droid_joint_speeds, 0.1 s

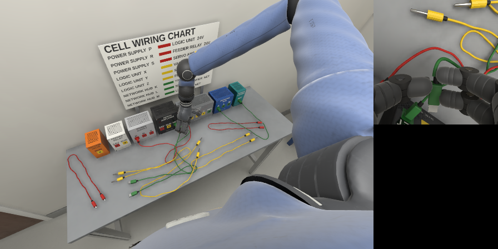R joints 101 45 -130 115 -56 2 26, 618 -266 90, -10 9 -99, -63 76 13, 5, tips 0 -16 158, 15 9 160, -15 15 160. Torso joints 835. Base. Head -26 52. Camera 125 -40 824, 56 -27 -79, -44 -90 0

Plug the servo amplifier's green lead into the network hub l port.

[-0.17, 0.58, 0.39, -0.08, -0.35, 0.00, 0.04, 1.00, 0.000, 0.000, 0.000, 0.000, 0.000, 0.000, 0.000, 0.000, 0.000, -0.040, 0.000, 0.000, 0.00, 0.00, 0.00]
